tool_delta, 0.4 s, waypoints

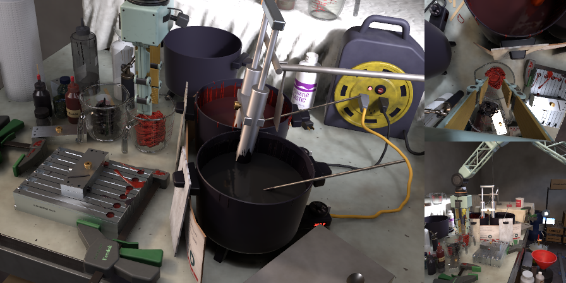R -108 570 960, 0 100 0, -21 0 -98, 43. Camera 701, 4 58 81, 100 -8 0

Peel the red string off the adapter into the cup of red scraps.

R500504431
